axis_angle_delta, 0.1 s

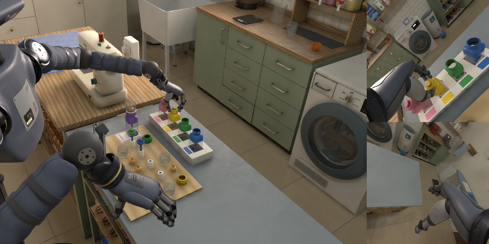R 474 -385 378, 0 0 -100, 100 0 0, 96, tips 15 -12 123, 21 106 124, 4 106 125, -13 107 122, -28 104 102. L 583 411 143, 0 -2 -100, -96 -27 1, 28, tips 15 -24 125, 24 -66 126, 6 -68 125, -10 -42 56, -22 -42 51. Base. Camera 507 -902 987, 7 82 -57, 100 -6 4

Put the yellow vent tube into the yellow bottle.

right position: 0.0 0.0 0.0
left position: 0.0 0.0 0.0; rotation: -0.16 0.58 0.80 0.1; gripper: 3.2; thumb: 0.0 0.2 0.0; index: 0.0 -0.3 0.0; middle: 0.0 -0.3 0.0; ring: -0.1 0.0 0.1; little: 0.0 0.0 0.0
base: 0.0 0.0 0.0
